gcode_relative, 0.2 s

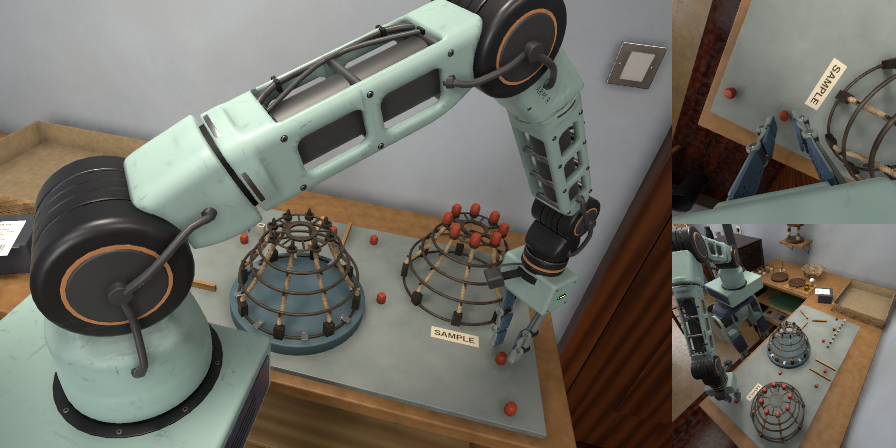R 408 -430 63, 0 0 -100, 71 71 0, 29. Base. Camera -218 -219 686, 81 15 -57, 23 -97 8

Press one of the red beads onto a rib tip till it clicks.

G91 G1 X-0.4 Y-0.1 Z-0.2
